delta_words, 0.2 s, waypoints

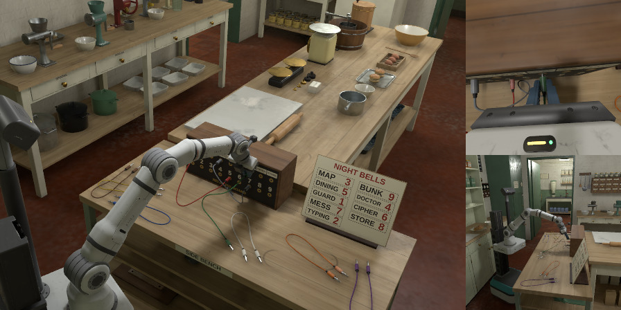R 125 1142 1651, 24 88 40, 84 1 -54, 13. Base. Camera 1297, 3 54 84, 100 -6 0

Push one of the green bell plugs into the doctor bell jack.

R right 8 down 1 away 14 tipaway 1 tipright 1 close 13 B500500500
